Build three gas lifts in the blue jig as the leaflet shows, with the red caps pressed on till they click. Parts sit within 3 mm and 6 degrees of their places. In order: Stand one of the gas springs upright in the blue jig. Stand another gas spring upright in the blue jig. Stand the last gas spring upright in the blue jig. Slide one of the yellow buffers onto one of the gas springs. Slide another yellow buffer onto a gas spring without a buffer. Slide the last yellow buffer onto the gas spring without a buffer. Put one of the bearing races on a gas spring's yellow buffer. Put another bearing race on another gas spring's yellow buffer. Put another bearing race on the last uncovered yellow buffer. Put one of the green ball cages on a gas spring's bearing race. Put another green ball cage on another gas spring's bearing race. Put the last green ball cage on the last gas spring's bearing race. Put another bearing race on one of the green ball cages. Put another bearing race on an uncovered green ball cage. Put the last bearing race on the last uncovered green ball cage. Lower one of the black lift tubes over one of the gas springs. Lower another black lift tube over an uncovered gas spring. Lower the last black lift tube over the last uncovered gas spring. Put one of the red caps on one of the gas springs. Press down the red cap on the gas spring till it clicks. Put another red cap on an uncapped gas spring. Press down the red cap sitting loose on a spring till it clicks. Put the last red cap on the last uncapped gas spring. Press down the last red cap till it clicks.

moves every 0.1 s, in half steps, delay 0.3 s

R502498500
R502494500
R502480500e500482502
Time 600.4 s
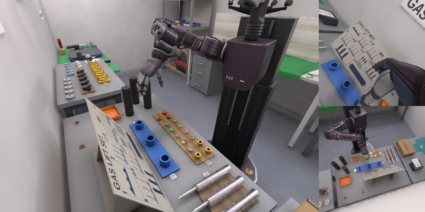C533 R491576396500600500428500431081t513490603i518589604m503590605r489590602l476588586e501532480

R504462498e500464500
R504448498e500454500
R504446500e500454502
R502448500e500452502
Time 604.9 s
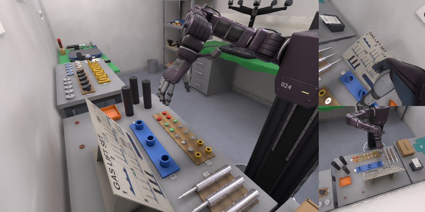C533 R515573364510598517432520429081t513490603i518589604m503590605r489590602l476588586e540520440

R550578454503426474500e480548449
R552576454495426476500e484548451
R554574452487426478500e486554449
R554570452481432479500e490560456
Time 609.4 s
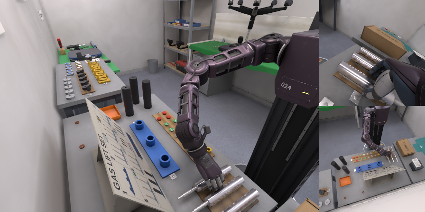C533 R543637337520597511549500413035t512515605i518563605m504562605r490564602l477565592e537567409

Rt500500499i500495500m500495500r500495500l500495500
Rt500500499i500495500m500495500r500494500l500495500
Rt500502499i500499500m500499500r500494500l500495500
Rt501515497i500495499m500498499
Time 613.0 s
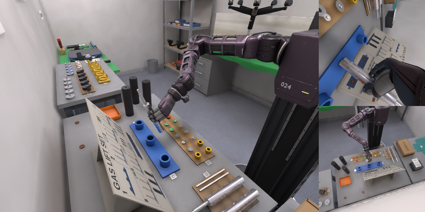C533 R487607395417554516489512401021t514521605i518556605m503554605r489553602l477552591e550553467

R452490550497512534500t496530488r501496499e506514504
R465500537497508526500
R479508523499506518500
R492506510
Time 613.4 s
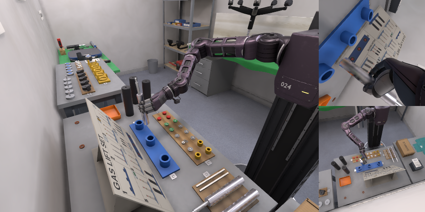C533 R474604409408530524476503403021t514521605i518556605m503554605r490553602l477552591e552557470

hold
hold
hold
hold
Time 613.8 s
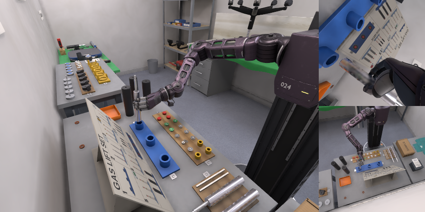C533 R471605412406523527473501404021t513521605i518555605m503554605r490553603l477553592e552559469

hold
R504496498
hold
hold
R502496498t495530488r500495498
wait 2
R502506502504500498500
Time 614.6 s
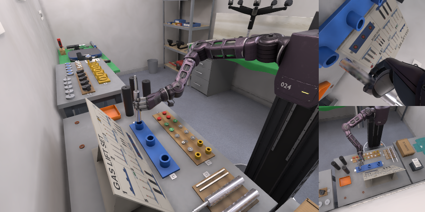C533 R471605412406523527473501404021t513521605i518555605m503554605r490553603l477553592e552559469

R500516506510500496500
R500522508510500496500
R500520506508500496500
R502518502
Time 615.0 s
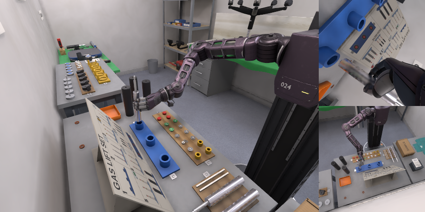C533 R470607412407523527473504404021t512521605i518555605m503554605r490553602l477553592e552559469

R502516500502500500500
R502522500
R502530498
R504534500
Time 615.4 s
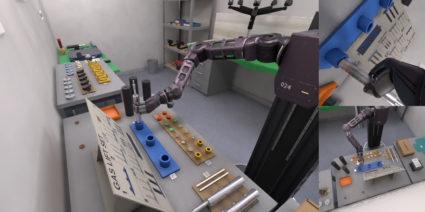C533 R470612413407524528473508404021t512521605i518555605m503554605r490553602l477553592e551561467

R502528500t498523492i499488496m501494497r500496499
R502516500t499508498i500496499m500498499r500499500l500499500
Rt500499500i500501500m500501500r500501500l500501500
R502498498t499497500i500503500m500503500r500503500l500503500
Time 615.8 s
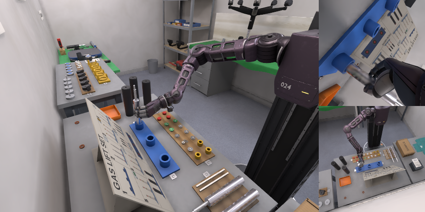C533 R470619413407523528473508404022t512521605i517555605m503554605r489553602l477553592e550564465

Rt499495500i500505500m500505500r500505500l499506500
Rt500490500i500512500m500512500r500512500l499512501
Rt500492499i500509500m500510500r500509500l500512500
Rt501496500i500505500r500508500l501509500
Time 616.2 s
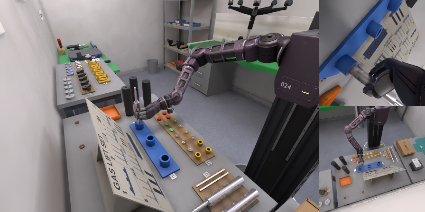C533 R470619413407523528473508404028t512517605i517558605m503557605r489556603l477556592e550565465

Rt501500500l501505499
R506496498
R524488493t500501500l500501500
R545480486500500498500t500503500i500499500r500499500l500499500
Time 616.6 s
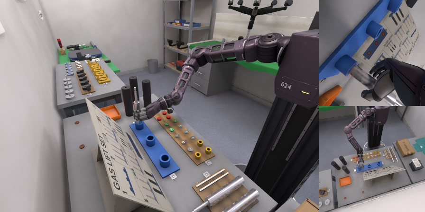C533 R470619413407523528473508404044t512511605i518567606m503567605r489566603l477568592e550565465

R565476466500496490500t500502500m500499500
R576478449503492480500
R576486437503490472500e494472502
R566492430503488466500
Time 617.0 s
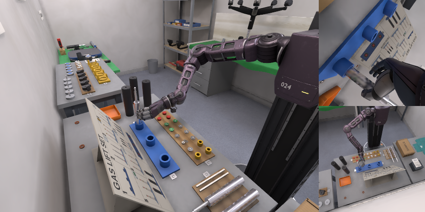C533 R478616410407526527474509404041t513513605i518566606m503567605r489566603l477568592e552563468

R561496428503486462500
R558498430503486462500
R556498430503486462500
R556498430503488462500
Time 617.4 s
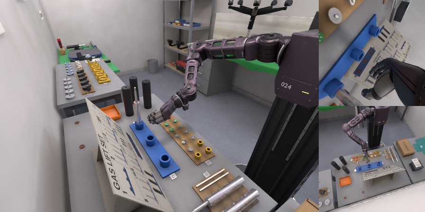C533 R493615395415548520487516402040t513513605i518566606m503566605r489566603l477568592e549558466

R554498430503488462500
R556500430503488460500e470474453
R554500430501486460500e470470447
R554500430501486462500
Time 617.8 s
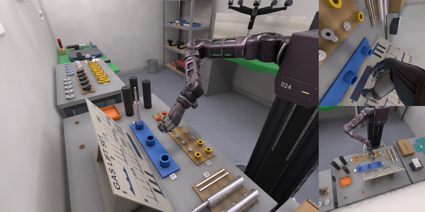C533 R503616382426566515499520402040t513513605i518566606m503566605r489566603l477568592e544554459

R556500430503488462500
R556500430503488462500
R554500430503488460500
R554500430503486462500
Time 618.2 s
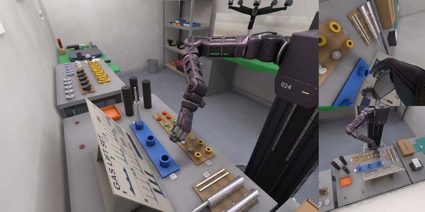C533 R515616368445583510513521403040t513513605i518566606m503566605r489566603l477568592e538549447

R554500430501486462500
R556502430501488462500
R554502430503488462500e492510432
R554502430503486462500e496520430
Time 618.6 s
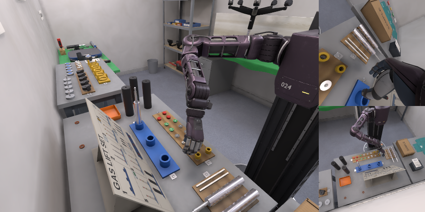C533 R528617352471595508529517406040t513513605i518566606m503566605r489566603l477568592e534546433

R557502428503486462500e500530430
R556504430503488462500e504538428
R554504434501488462500e508542430
R550502440501490466500
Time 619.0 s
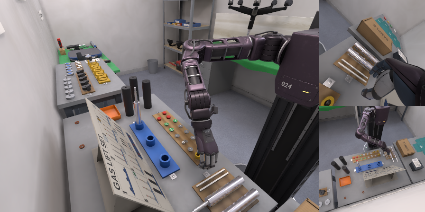C533 R539618338496600509542510410040t513513605i518566606m503566605r489566603l477568592e533550419

R540502453501492474500
R527500467501494484500
R515500482500496492500
hold
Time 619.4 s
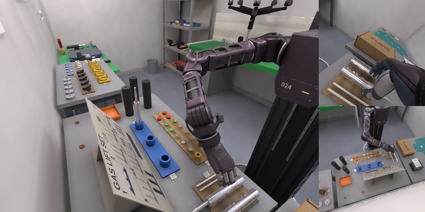C533 R548618328516598511548502412040t513513605i518566606m503566605r489566603l477568592e536558406

hold
hold
hold
hold
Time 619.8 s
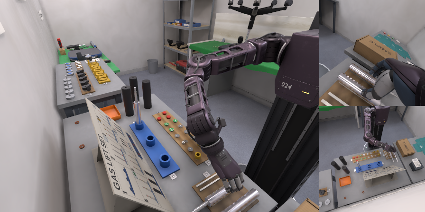C533 R550619326519598511550500413040t513513605i518566606m503566605r489566603l477568592e536559403

R500500502
hold
R502500500
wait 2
R502518498500502500500
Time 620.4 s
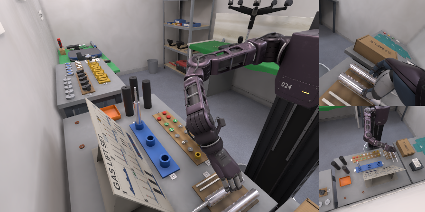C533 R549619326519598511550500413040t513513605i518566606m503566605r489566603l477568592e536560403

R502536496
R504554494
R504562492
R504560494
R502548496
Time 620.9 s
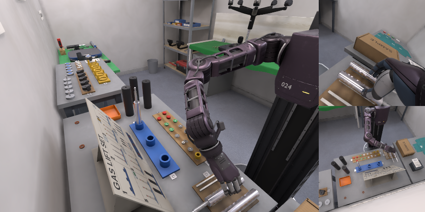C533 R550627325520597511549500413040t513513605i518566606m503566605r489566603l477568592e538564402

R502534498e508516490
R502524500t500505500i500494500m500495500r500494499l500495500
R502516500
R504510498502500500500t500505500i500494500m500496501l500495500
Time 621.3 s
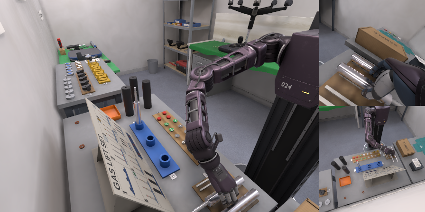C533 R550635325520597511549500413040t513513605i518566606m503565605r489566603l477568592e540570400

R502502498t500505500i500494500m500496501r500495500l500495500
Rt500505500i500494500m500495500l500495500
Rt500500499i500494500m500494500r500496500l500495500
Rt500499500i500493500m500494500r500495500l500495500
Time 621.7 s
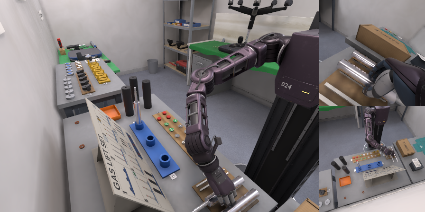C533 R550638325520597511549500413027t513518605i518558606m503559606r489559602l477561592e541571399

Rt500503499i500497499m500499499r500493500l500493500
Rt501516497i500493498m500498499l500494500
Rt502527492i499489496m500496498r500498499
Rt503533488i499485494m501493497r501496499l500498500
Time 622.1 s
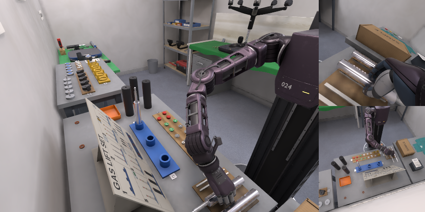C533 R550638325520597511549500413025t513517605i518554606m503554606r489554602l477555592e541571399

Rr501495498l500497499
Ri500483494m501492497r501495498
R502498498500502500500
Rl501498500
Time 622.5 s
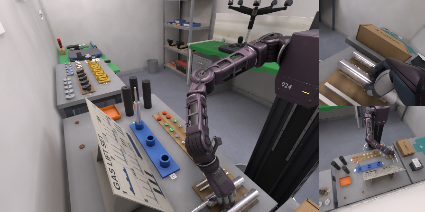C533 R550638325520597512549500413021t513520604i517554605m504554605r489554602l477554592e541571399

Rt502531488r500497499
R502496500
R502476500
R500454502500500502500
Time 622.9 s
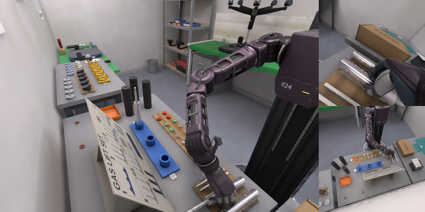C533 R550637325520597511549500413021t514520605i518554606m504554605r490553602l477553592e541571399

R488432514498504512500
R475424529495506522500e470432553
R463438543491508530500e472430563
R456460549491508534500e480438565
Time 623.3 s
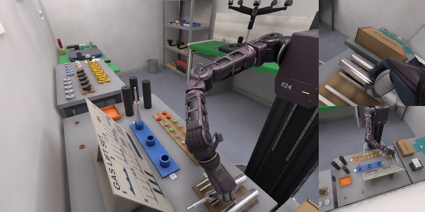C533 R549630326517598511548501412021t514521605i518555606m504554605r489553602l477553592e538566402

R454474550491510536500e488450564
R454476548493510536500e492450558
R456478549493510536500t500531488l501498499
R456480551493508536500
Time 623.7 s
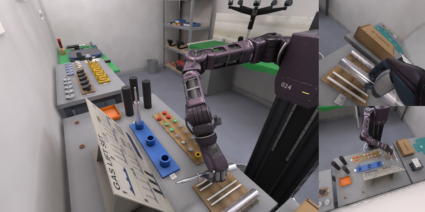C533 R537621336491600503540507409021t515521605i518555606m504554605r489553602l477553592e534553415

R456478551491508536500
R454480550491510538500i499482493r501496499l500499500
R454480548491510538500
R454480548491510538500
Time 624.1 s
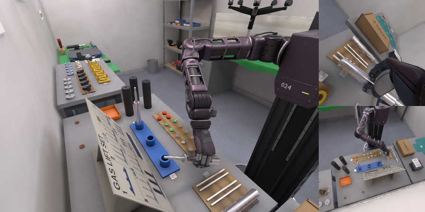C533 R528617345470595499534510406021t515521605i518555606m504554605r489553602l478553591e533546427

R454480548493510538500
R454480548493510538500
R454480548491510538500
R454482548491508538500t499530488
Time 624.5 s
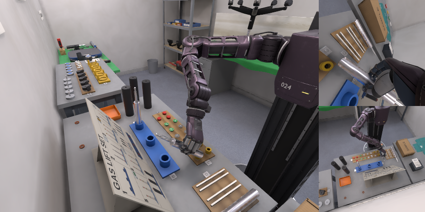C533 R518614355446584496524511404021t515521605i519555606m504554605r490553602l478553592e536549440

R452482548491508538500
R452482548493510538500
R452482548493510538500
R454482548491510538500
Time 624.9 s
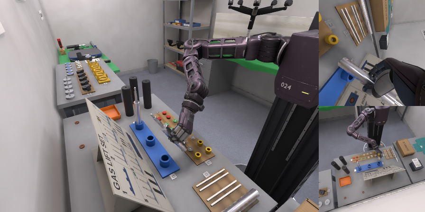C533 R507610365426568495515509402021t515521605i519555606m504554605r490553602l478553592e540554452

R454482548491510538500
R452484548493510538500e523518531
R454486544493508538500
R459490539493508534500
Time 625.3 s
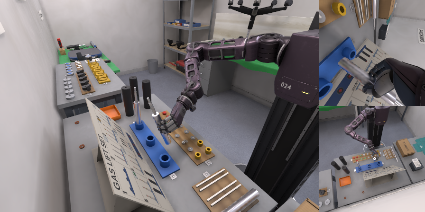C533 R496606375411546498506506400021t515521605i519554606m504554605r490553602l478553592e546559460

R471502531495506526500
R481508519497504516500
R494508508498502508500t498530488m500493498l501499500
hold
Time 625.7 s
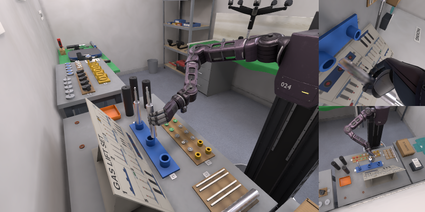C533 R487605384403526501499501400021t515521605i519554606m504554605r490553602l478553592e549564464

R504498498
hold
hold
hold
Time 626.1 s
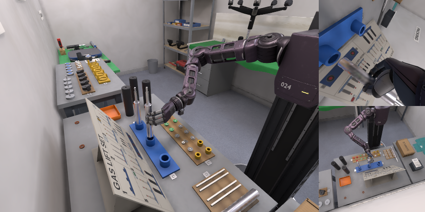C533 R486606385403522502498500400021t514521605i519554606m504554605r490553602l478553592e550565464

hold
R504496498
hold
hold
R502496498
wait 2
R502506500506500500500
R502516500510500500500
R500520500510500500500
R502520500506500500500
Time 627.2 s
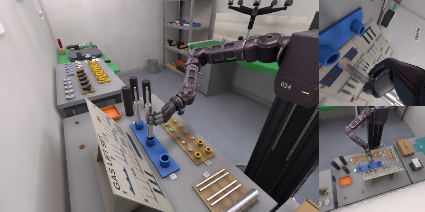C533 R486606385403522502498501400021t514521605i519554606m504554605r490553602l478553592e550565464

R502518500
R504518500
R504522498
R504530498t497530488r500495498
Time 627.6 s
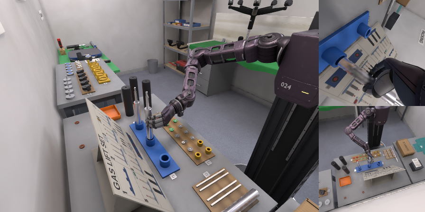C533 R486611385403522503498506400021t514521605i519554606m504554605r490553602l478553592e549567462

R502528498
R502526500t498523492i498487496m500495498r500496499
R502516500t499508498i499496499m500498499r500499500l500499500
Rt500499500i500501500m500501500r500501500l500501500
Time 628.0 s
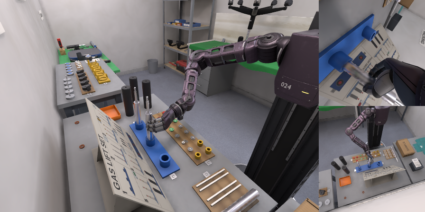C533 R486617385403522503498506400021t514521605i519554606m504554605r490553602l478553592e549570461

Rt500497500i501503500m500503500r500504500l500503500
Rt500496500i501505500m500505500r501505500l500506500
Rt499490499i500513499m500512499r500510500l500513500
Rt499492500i499510500m500510500r500510500
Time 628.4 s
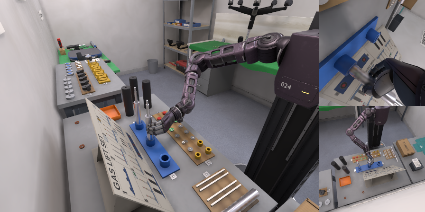C533 R486619385402522503498506400026t514518605i519557606m504556605r490555602l478555592e550572460

Rt499496500r499508500l499509500
Rt499500500i499501500
Rt499502500
R502500498m499500500
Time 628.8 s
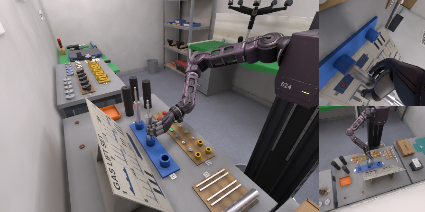C533 R486619385403522503498506400044t513510605i518567606m504566605r490565602l478567592e550572460

hold
hold
R502500500
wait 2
R524490499e500490506
R550480494500500498500t500502500i500499500m500499500r500499500l500499500
R571474478502498488500t500501500
R579478461505494476500
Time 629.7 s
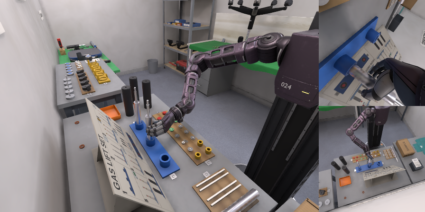C533 R487619385403522503498506400042t513512605i518567605m503566605r489567602l477568592e550571461

R572486446507492468500
R562494438509490462500
R556498436509490460500
R554498436509490460500e466470453
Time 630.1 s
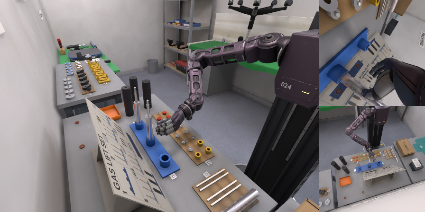C533 R500615380405533501502508400041t513513605i517566605m503566605r489566602l477568592e548568461

R552498436509490460500
R552498436509490458500
R552500438509490458500
R552500436509490458500
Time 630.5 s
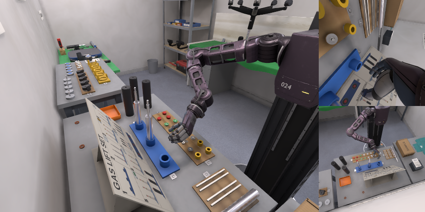C533 R512615367418557498511513401041t513513605i517566605m503566605r489566602l477568592e542562451

R552500436509490460500
R552500436509492460500
R550500438507492460500
R550502438507490458500e486472429
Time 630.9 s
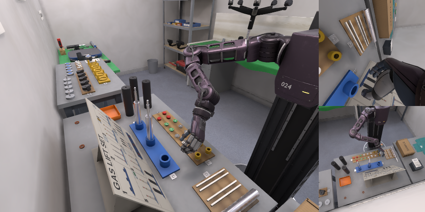C533 R524616353440580498524515404041t513513605i517566605m503566605r489566602l477568592e536557439

R550502436509490458500e491476426
R550502436509492458500
R552500436509492460500
R552502436509490460500
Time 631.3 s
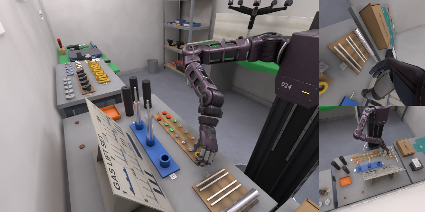C533 R533617342461592499533513406041t513513605i517566605m503566605r489566602l477568592e534553424

R552502436507490460500
R550504436507492460500
R548504440507492460500
R546504444507492464500
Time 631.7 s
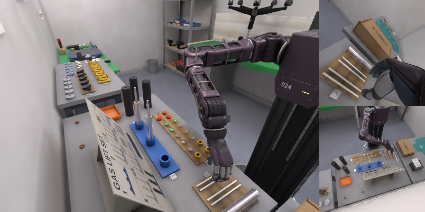C533 R544618329488599505542509410041t513513605i517566605m503566605r489566602l477568592e535555409

R538502455507494472500
R527500471505496482500
R514500486502498490500
R506500496
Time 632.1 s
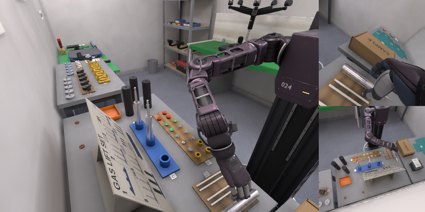C533 R555619316515598511549502413041t513513605i517566605m503566605r489566602l477568592e539563395

hold
hold
R502516498
R502534496498500502500e506514492
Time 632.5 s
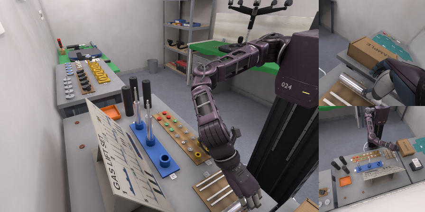C533 R557619315520597512550500413041t513513605i517566605m503566605r489566602l477568592e541564393

R502552492
R502560492500502502500
R502558494
R502546498
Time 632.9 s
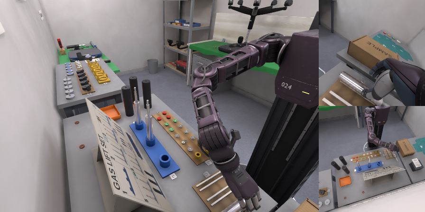C533 R557623314519597511550500413041t513513605i517566605m503566605r489566602l477568592e542567392

R502534500
R502526500t500505500i500495500m500495500r500495500l500497500
R502514500
R502506500t500505500i500495500m500495500r500495500
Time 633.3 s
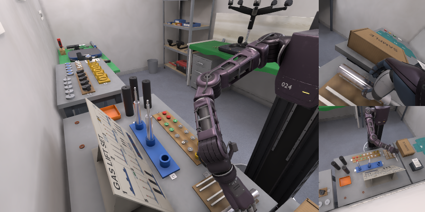C533 R557635313519597511549500413041t513513605i517566605m503566605r489566602l477568592e545573390

Rt500504500i500494500m500495500r500494500l500497500
Rt500504500i500494500m500495500r500495500
Rt500504500i500494500m500495500r500494500l500497500
Rt500499500i500494500m500494500r500494500l500497500
